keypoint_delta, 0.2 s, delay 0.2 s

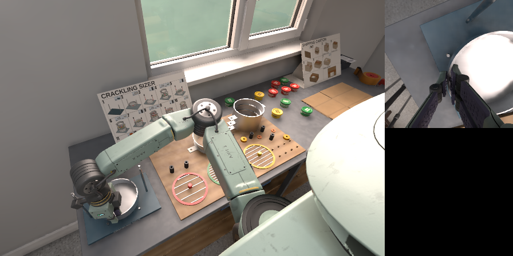R -261 674 274, 0 100 1, -16 -1 99, 5. Base. Camera 736, 0 69 73, 100 0 0

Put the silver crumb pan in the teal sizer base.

R501523498498500510500500500 B500500500
